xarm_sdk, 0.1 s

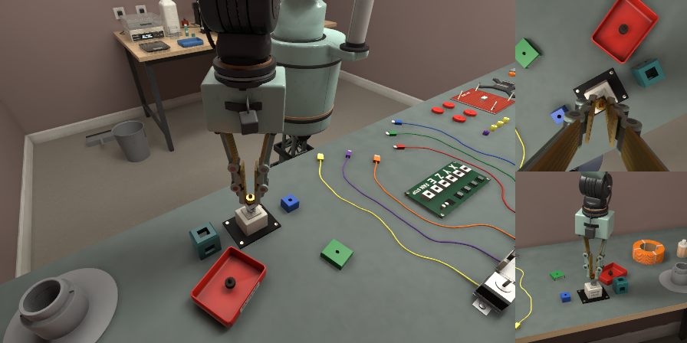R 519 437 111, 0 0 -100, 79 -61 0, 18. Camera 718 767 487, -42 -64 -64, -83 56 -1
arm.set_servo_cartesian([519.0, 436.6, 110.7, 179.9, 0.2, 52.3])
arm.set_gripper_position(86)

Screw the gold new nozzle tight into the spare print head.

arm.set_servo_cartesian([519.9, 437.6, 110.7, 179.8, 0.1, 52.7])
arm.set_gripper_position(140)
